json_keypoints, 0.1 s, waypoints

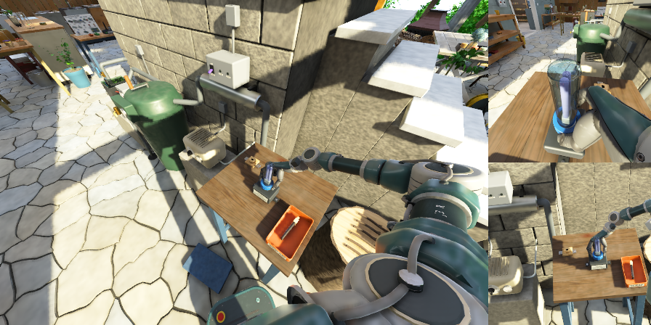R 486 -260 81, -23 53 -82, 93 38 -2, 50, tips 14 13 124, 25 76 126, 6 78 125, -10 43 56, -22 42 51. Base. Camera 128 -31 688, 63 -21 -75, -32 -95 0
{"arm": {"points": [514.0, -324.1, 178.8, 454.0, -273.5, 81.6, 518.6, -247.4, 80.4], "thumb": [13.7, 12.5, 124.3], "index": [24.6, 76.4, 125.8], "middle": [5.9, 78.1, 125.4], "ring": [-10.2, 42.8, 55.8], "little": [-22.1, 42.0, 50.5]}, "base": [0.0, 0.0, 0.000]}

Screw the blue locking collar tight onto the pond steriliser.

{"arm": {"points": [487.7, -333.5, 180.9, 457.6, -265.0, 83.2, 512.5, -263.4, 82.8], "thumb": [16.5, 48.4, 115.4], "index": [21.9, 55.7, 120.4], "middle": [5.2, 59.4, 119.9], "ring": [-10.6, 42.2, 55.6], "little": [-21.5, 41.6, 50.8]}, "base": [-0.2, 0.0, 0.000]}
